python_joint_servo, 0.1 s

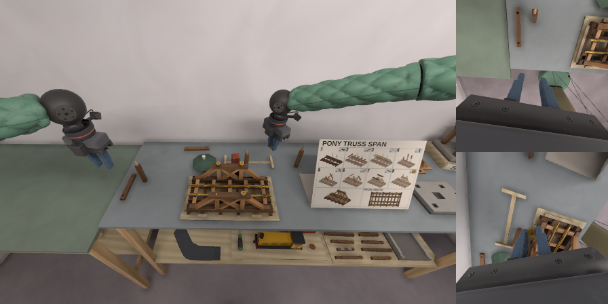R joints 106 41 -121 109 95 -67 -57, 739 -175 1079, 0 -1 -100, -86 -52 0, 18. L joints 120 82 -123 132 90 -84 -140, 540 426 1161, 0 0 -100, -15 -99 0, 32. Torso joints 835. Base. Head 1 43. Camera 146 5 1599, 73 2 -69, 3 -100 0
right.servo_j([1.854, 0.710, -2.118, 1.896, 1.656, -1.168, -1.000])
right.gripper.move(0.018)
left.servo_j([2.092, 1.428, -2.149, 2.301, 1.578, -1.471, -2.443])
left.gripper.move(0.032)
torso.move(0.835)
base.move(0.000, 0.000, 0.000)
head.move(0.025, 0.750)

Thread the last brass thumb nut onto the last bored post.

right.servo_j([1.867, 0.688, -2.103, 1.960, 1.653, -1.172, -1.092])
right.gripper.move(0.000)
left.servo_j([2.093, 1.428, -2.148, 2.301, 1.579, -1.472, -2.443])
head.move(0.023, 0.749)
